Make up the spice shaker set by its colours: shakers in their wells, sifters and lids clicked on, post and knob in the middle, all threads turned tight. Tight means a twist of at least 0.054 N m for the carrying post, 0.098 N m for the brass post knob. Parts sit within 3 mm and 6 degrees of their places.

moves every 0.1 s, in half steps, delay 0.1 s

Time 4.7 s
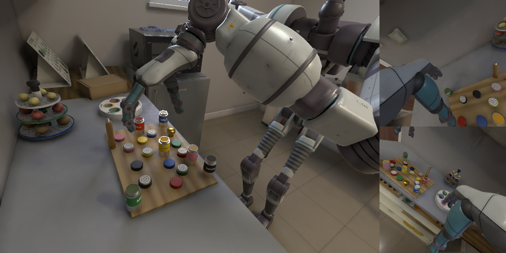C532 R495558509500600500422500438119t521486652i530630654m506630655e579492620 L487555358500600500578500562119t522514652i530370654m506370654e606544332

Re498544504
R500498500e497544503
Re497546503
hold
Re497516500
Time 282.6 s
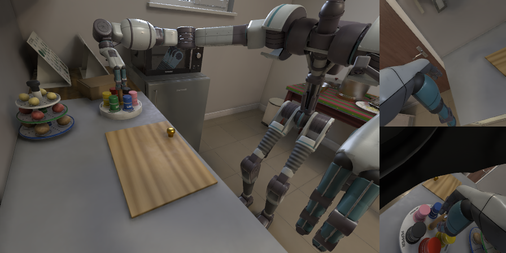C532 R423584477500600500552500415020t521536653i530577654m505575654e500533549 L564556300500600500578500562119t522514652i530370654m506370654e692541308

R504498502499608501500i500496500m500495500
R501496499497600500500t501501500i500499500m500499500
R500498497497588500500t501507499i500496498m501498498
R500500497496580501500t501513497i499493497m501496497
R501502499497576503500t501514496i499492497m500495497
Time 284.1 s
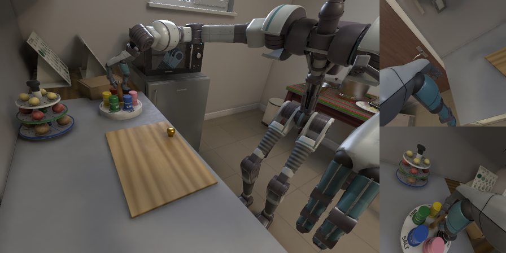C532 R423584477500600499401500515013t522540652i530574654m506573654e513528574 L564555301501600500578500562119t522514652i530370654m506370654e692541308

R500500500504618499500
R500502500504616499500t500509497i500493497e452540384
R501500499504582499500t500504499i500497499m500498499
R501500499504538499500t499500500i500501500m500501500
Rt500499500
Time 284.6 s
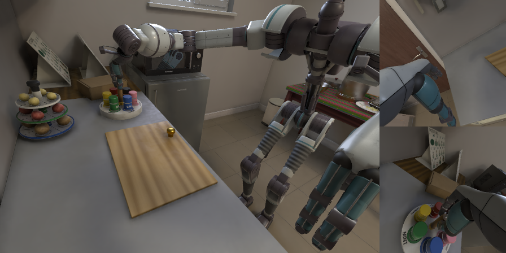C532 R422584477500600499446501584014t521539652i530574654m505573654e502537550 L564556300501600500578500562119t522514652i530370654m506370654e692541308

Ri500501500m500501500
Rt500499500i500501500m500501500
Rt500498500i500502500m500502500
Rt500497500i500503500m500503500
Rt500498500i499502500m500502500
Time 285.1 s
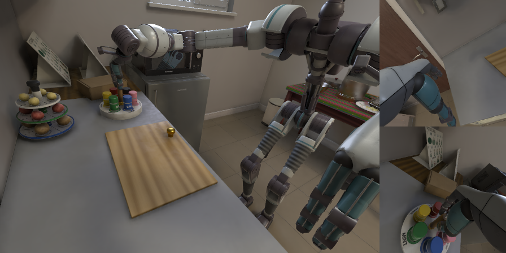C532 R422584477500600500447500585018t521537652i530577654m505575654e501537548 L564555301500600500578500562119t522514652i530370654m506370654e692541308

Rt501500500m500502500
R500500500500498500500t500501500i500502500m500504500
R500500500500494500500t500500501
R500500500500476500500
R500500500499438501500
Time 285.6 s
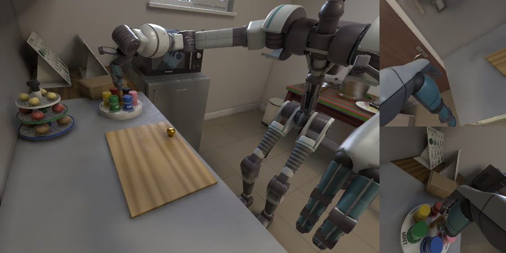C532 R422584477500600500445500583024t521536653i530580654m505581654e501537549 L564555301500600500578500562119t522514652i530370654m506370654e692541308

R501500501499404501500
R503498503499388501500e548454611
R504498502497386500500
R504498502497390500500
R503500500497396500500
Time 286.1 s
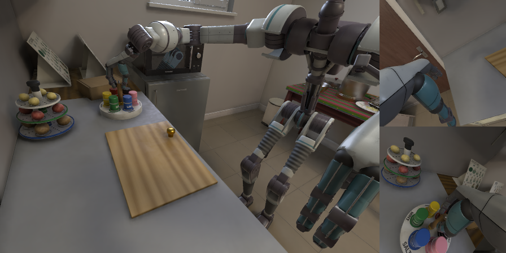C532 R423584477500600501401500514025t521535653i530580654m505581655e510529568 L564555301500600500578500562119t522514652i530370654m506370654e692541308

R501498501496406501500e532464552
R500500503496416498500
R500498503496422498500
R500500503497426500500
R499500501497428500500
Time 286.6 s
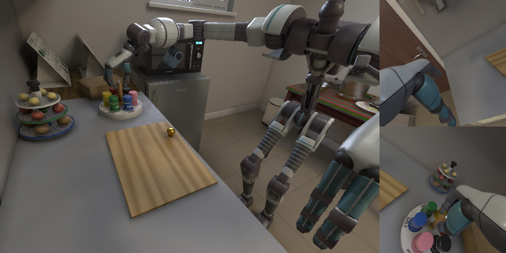C532 R423584477500600501419501441025t521535653i530580654m505581655e516523580 L564555301500600500578500562119t522514652i530370654m506370654e692541308

R500500500497428500500
R500500500497426497500
R500502503499424499500e477516467
R499500501499422499500
R500500500499418499500e461520438
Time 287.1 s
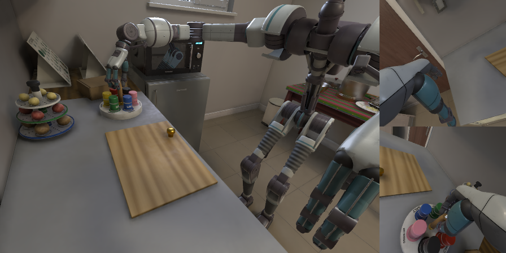C532 R423584477499600500471500404025t521535653i530580654m505581655e514525576 L564555301500600500578500562119t522514652i530370654m506370654e692541308

R500500500500410497500
R499500501501402499500
R499502499501392499500e439518376
R500502497501410499500t500504500i500497500m500496500
R500498497503448497500t500506500i500496500m500495500
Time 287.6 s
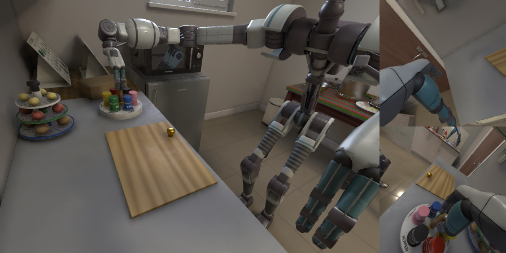C532 R423584478499600499551499414025t521536653i530580654m505581654e503531556 L564555301501600500578500562119t522514652i530370654m506370654e692541308

R501498501503502497500t500501500i500495500m500495500
R501498501503550497500i500495500m500495500
R504500502501580499500i500495500m500495500
R503500500500590500500i499500500m500495500e546478602
R501498499499590501500i500501500m500494500
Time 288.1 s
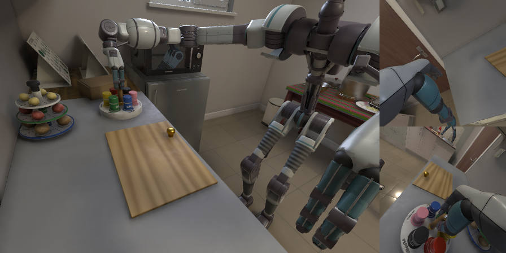C532 R423584477500600501529501404017t521536654i530574655m505573655e503531557 L564555301500600500578500562119t522514652i530370654m506370654e692541308

R501500499499588501500t500507499i500495499m501498499
R501500499496570501500t501517495i500488496m501496497
R501500501496540501500t502526491i499484494m501493495
Rt503527491i499484494m500491496
Ri499484494
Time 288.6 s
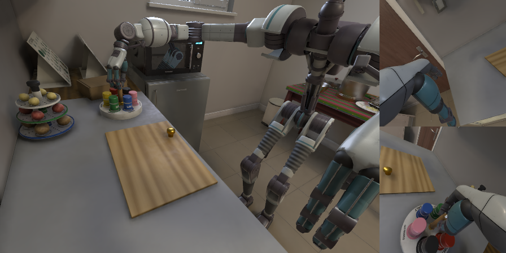C532 R423584477500600500473500404012t521540653i530573654m506572654e513525574 L564555301500600500578500562119t522514652i530370654m506370654e692541308

Rm501490496
Rt504525491
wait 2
R500498500500528500500
R499498499500556500500
R500498500500570500500
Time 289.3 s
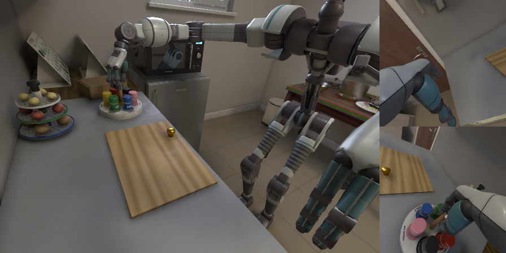C532 R423584477500600500467500405012t521539653i530572654m506571655e514525576 L564555301500600500578500562119t522514652i530370654m506370654e692541308

R500498500500572500500
R499498499500572500500
R499498499501566501500
R500498500500544503500
hold
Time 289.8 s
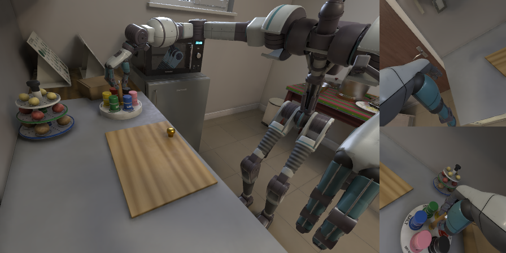C532 R423584477501600500419500441012t521540653i530573654m506571655e517522580 L564555301500600500578500562119t522514652i530370654m506370654e692541308

R500498500500504500500
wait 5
R500496500
hold
hold
R500496500500530500500
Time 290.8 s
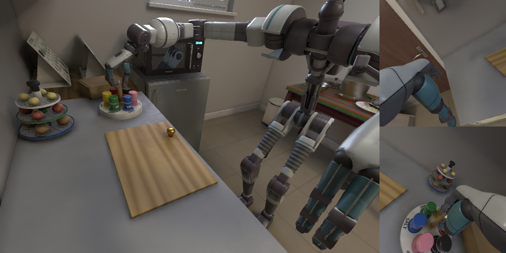C532 R423584477500600500414500448012t521540653i530573654m506571655e517522580 L564555301500600500578500562119t522514652i530370654m506370654e692541308

R500498500500560500500e491522484
R500498500500580500500
R500498500501592499500
R499498499503590500500
R499498499503558500500
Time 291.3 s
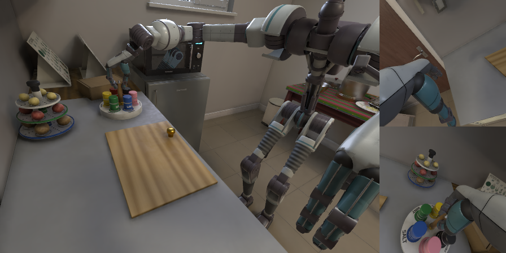C532 R423584477501600499400501496012t522540653i530573654m506571655e514527575 L564555301500600500578500562119t522514652i530370654m506370654e692541308

R500498500503524500500
hold
hold
hold
R500498500500542500500
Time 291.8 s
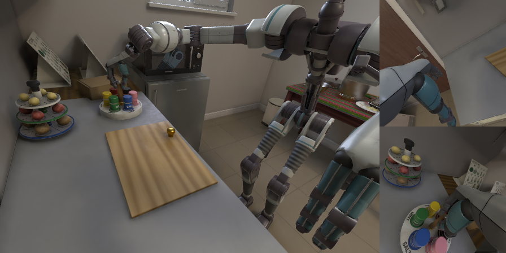C532 R422584477500600500402500522012t522540653i530573654m506571655e510530570 L564555301500600500578500562119t522514652i530370654m506370654e692541308

R500498500500584500500
R499498499500606500500
R499498499501602499500t502519494i499488495m500493496
R501498499504568499500t501507499i500496499m500498499
R501498499504530499500t501500500i500501500m500501500
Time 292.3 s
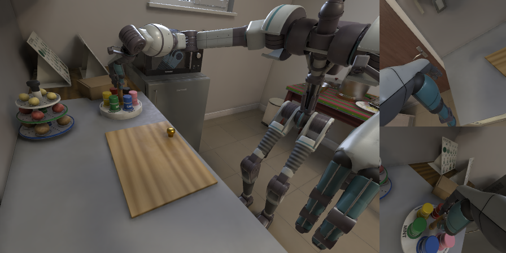C532 R422584477500600498434501575012t522539653i530573654m506571654e504538554 L564556301501600500578500562119t522514652i530370654m506370654e692541308

Rt500499500
R501498499500500500500i500501500
R500500500500498500500t500499500m501500500
Rt500497500i500502500m501503500
Rt500494499i500506499m500508499
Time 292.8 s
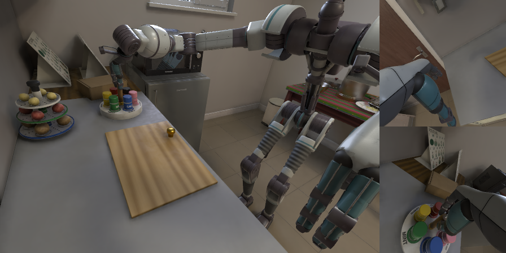C532 R422583477500600500444500583016t522538653i530576655m506573655e502540549 L564555301500600500578500562119t522514652i530370654m506370654e692541308

R501500499t500496500i499506499m500509499
Rt500499500i499504500m500506500
Rt500502500i500501500m500501500
Rt500502500
R500502500i500499500m500498500
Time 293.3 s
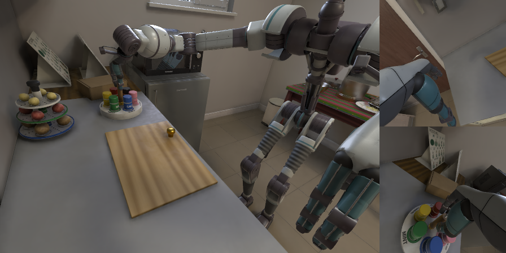C532 R422584477500600500444500583027t522534653i530581654m506582654e502540549 L564555301500600500578500562119t522514652i530370654m506370654e692541308

hold
hold
hold
R499500501500496500500e500490506
R500500503500486500500
R501498501500450500500
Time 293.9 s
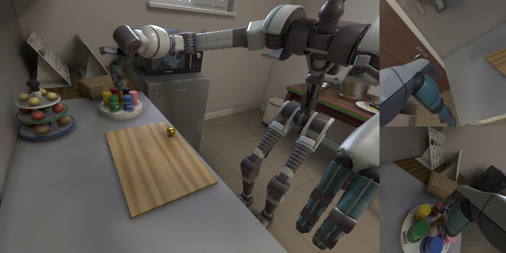C532 R422584477500600500443500582025t522535653i530581654m506580654e502539549 L564555301500600500578500562119t522514652i530370654m506370654e692541308

R503500500500412500500
R503498503499392501500
R504496502497388500500e551448608
R504498502497388500500
R503498500497390500500
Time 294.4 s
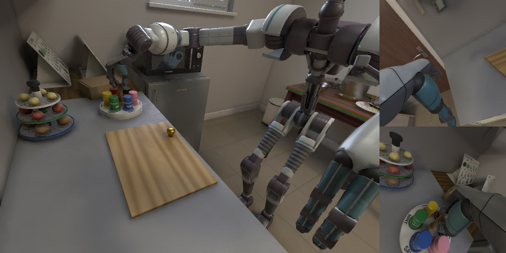C532 R423584477500600501404500526025t522535653i530581654m506580654e510532568 L564555301500600500578500562119t522514652i530370654m506370654e692541308

R500500500496402501500e536458559
R499498501494414500500
R500496503494422500500
R500498503497426500500
R499498501497428500500
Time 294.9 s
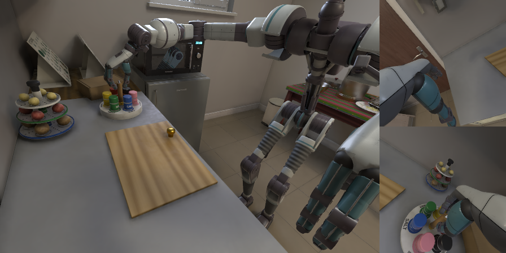C532 R423584477500600501415501447025t522535653i530581654m506580654e517523580 L564555301500600500578500562119t522514652i530370654m506370654e692541308

R499500501499430499500
R499500501499428499500
R500500500499426499500
R500500500499424499500
R500502500500420497500e463522439
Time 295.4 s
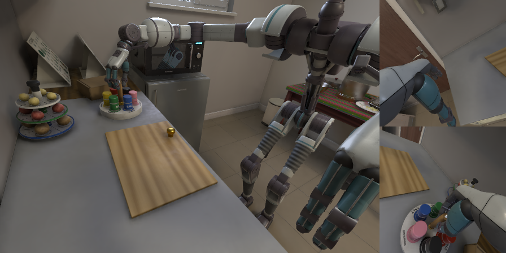C532 R423584478499600501463500407025t522535653i530581654m506580654e515526577 L564555301500600500578500562119t522514652i530370654m506370654e692541308

R500500500500412497500
R497498500500404497500
R499502499501394499500e439518379
R499500499501404499500t500502500i500498500m500497500
R500496497501442499500t500504500i500496500m500495500
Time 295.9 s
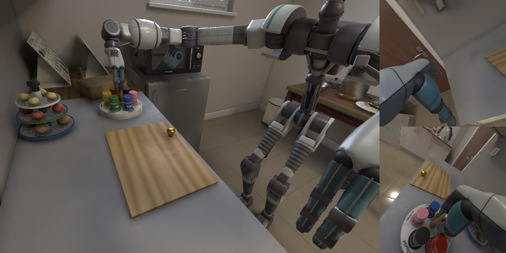C532 R423584478499600499540500408025t522535653i530581654m506580654e504532557 L564555301501600500578500562119t522514652i530370654m506370654e692541308

R503498500503492497500m500495500
R503498503504542499500t500499500i500496500m500495500
R501500501503574500500i500496500m500495500
R501498501500588500500t500499500i500496500m500495500
R501498499497590500500t500504499i500499499m500499499
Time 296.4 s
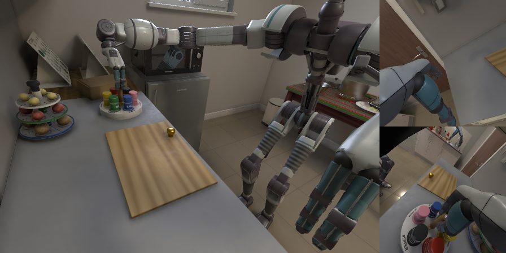C532 R423584478500600501539501408018t522536653i530576655m506574655e503532556 L564555301500600500578500562119t522514652i530370654m506370654e692541308

R500500500497588500500t501514497i500493498m500497498e548466590
R500500500499574501500t502522493i500488495m500494496
R501498501497544503500t502524492i499485494m500492496
R500498500497518503500i499484494m500491496
hold
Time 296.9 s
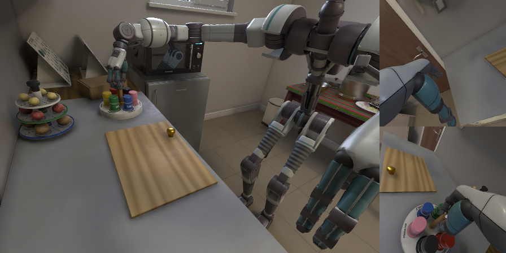C532 R423584478500600501476501403012t522541652i530573654m505573654e513526574 L564555301500600500578500562119t522514652i530370654m506370654e692541308

hold
hold
R500498500500528500500
R497498500500556500500
R499498501500570500500
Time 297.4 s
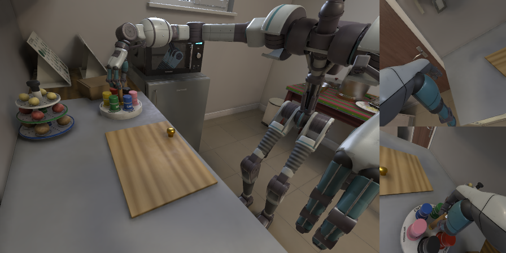C532 R423584477500600500463500407011t522541652i530573654m505572654e514526576 L564555301500600500578500562119t522514652i530370654m506370654e692541308

R499498501499570501500
R499498501499572501500
R499498499499566501500
R499498501500542500500
R499498501501518501500
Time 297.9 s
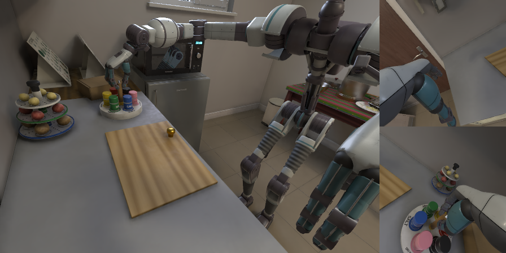C532 R423584477500600499417500444011t522541652i530573654m505572654e517522581 L564555301500600500578500562119t522514652i530370654m506370654e692541308

hold
hold
hold
R499498501500530500500
R499498501500562500500e491526484
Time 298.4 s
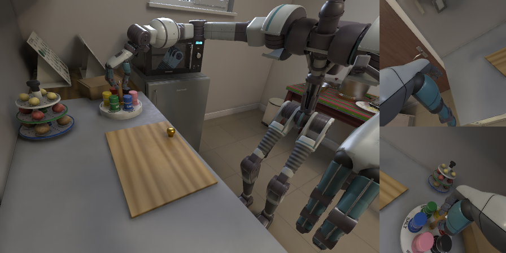C532 R423584477500600500415500448011t522541652i530573654m505572654e517523581 L564555301500600500578500562119t522514652i530370654m506370654e692541308

R499498501500582500500
R497500500501592499500
R497498500501586499500
R500498500501554501500t500522493
hold
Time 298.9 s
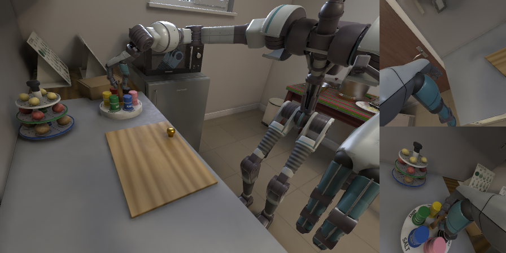C532 R422584477500600499401500510011t522541652i530573654m505572654e512530573 L564555301500600500578500562119t522514652i530370654m506370654e692541308

hold
R501498501501500499500t500517494i499489496m501493497
hold
Rt500520493i499487495
Rt501522492i499485494m501491496
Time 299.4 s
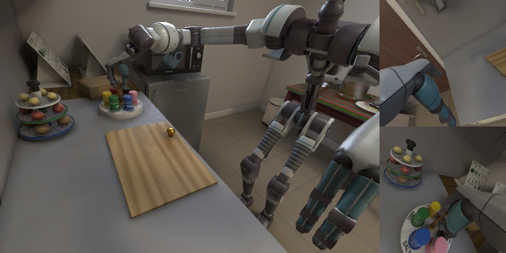C532 R422584477500600500402500519012t522540652i530573654m505572654e511532571 L564555301500600500578500562119t522514652i530370654m506370654e692541308

Rt500517495i499488496m501493497
R501498501500502500500t500518494
R500498503500534500500t500521493i500486495m501492497
R500500503500574500500t501522492i500485494m501491496
R499500501501600499500
R499500499501604499500t501519494i499488495m501492497
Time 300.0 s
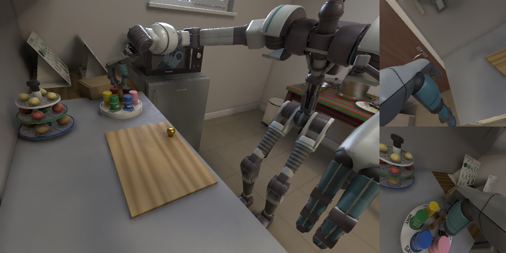C532 R422584478500600499409500542011t521541652i530572654m505572654e509535565 L564555301500600500578500562119t522514652i530370654m506370654e692541308

R501498499501574499500t500508498i499495499m501497499
R501498499503536500500t501500500i500501500m500501500
Rt500499500i500501500
R501500499501500499500i500501500m500501500
R501500499t500499500i500501500
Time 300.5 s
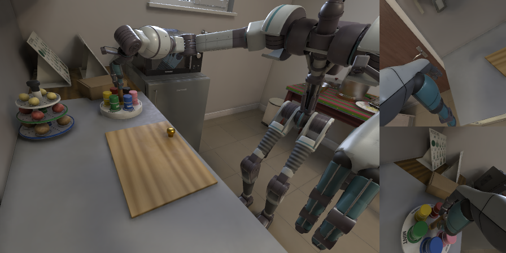C532 R422584478499600500442500581014t522539653i531574654m505574655e503542550 L564556301501600500578500562119t522514652i530370654m506370654e692541308

Rt500498500i500502500m500502500
Rt500496500i500504500m500504500
Rm500504499
Rt500499500
R500500500500498500500i500501500m500503500
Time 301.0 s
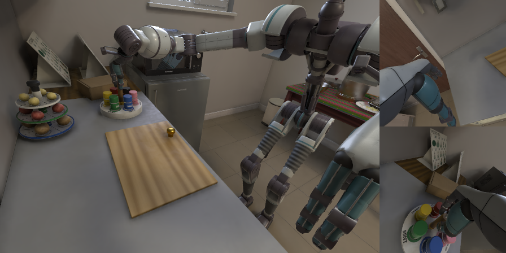C532 R422584478500600500441500581022t521535653i531578654m505578654e503542550 L564555301500600500578500562119t522514652i530370654m506370654e692541308

R501500501500494500500i499501500
R500500503500476500500i499501500e509482530
R500500503500440500500m501500500
R501498501500406500500i500501500
R506500503497390500500
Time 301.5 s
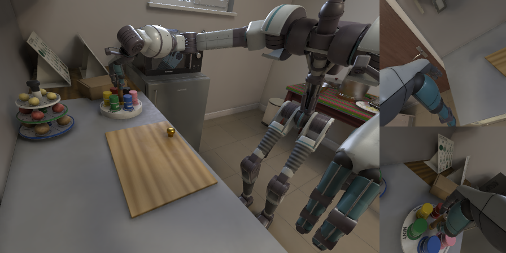C532 R422584478500600500427500568024t521536653i530580654m505581654e505539556 L564555300500600500578500562119t522514652i530370654m506370654e692541308

R504498502497388500500
R504498502497390500500e548444590
R503498500497396500500
R500498503494408500500
R499498501494416500500
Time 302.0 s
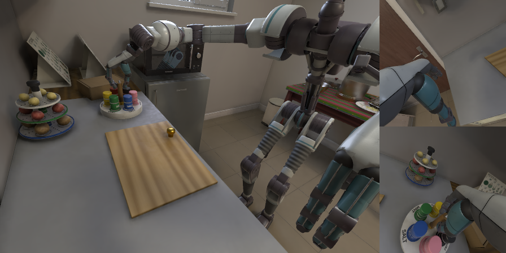C532 R423584478500600502402501481024t521536653i530580654m506581654e515528577 L564555301500600500578500562119t522514652i530370654m506370654e692541308

R500500503494422500500e511480517
R500498503497426500500
R499498501497428500500
R500500500497426500500
R499500501499426499500
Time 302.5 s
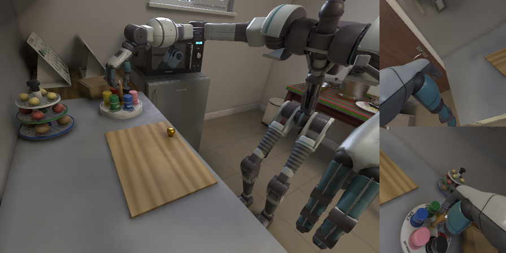C532 R423584478500600501436501424024t521536653i530581654m506581654e517524581 L564555301500600500578500562119t522514652i530370654m506370654e692541308

R499500501499424499500
R500500500499420499500e465526445
R500502500500410497500
R499500501501400499500e444526402
R499502499501394499500
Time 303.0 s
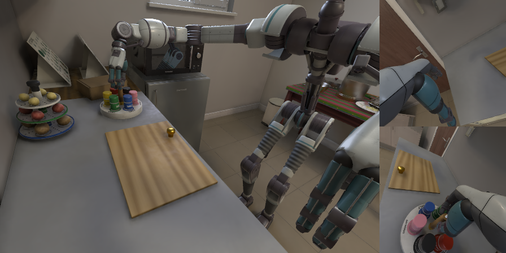C532 R423584479499600500499500400024t521536653i530581654m506580654e510530570 L564555301500600500578500562119t522514652i530370654m506370654e692541308

R499498499501400499500i500499500m500498500
R500498497502434496500t500503500i500496500m500495500
R500498500503480497500
R501500501503532500500t500498500i500496500m500495500
R503498500503568500500i500496500m500495500e535492579
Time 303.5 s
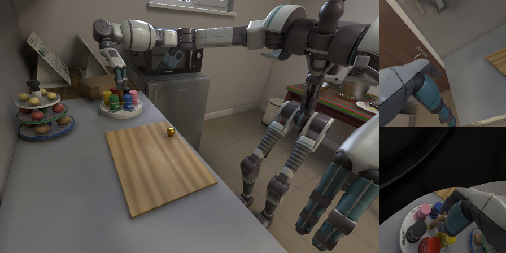C532 R423584479500600499559500419020t522537653i530577654m506576654e501534549 L564556300501600500578500562119t522514652i530370654m506370654e692541308

R503498503500586500500t500498500i500496500m500495500
R501498501497588500500i500495500m500499500
R501500499497588500500t500504500i500498499m500499499e545466589
R500500500497580500500t501512497i500493497m500496497
R500500500497550503500t502520494i499489495m500493496
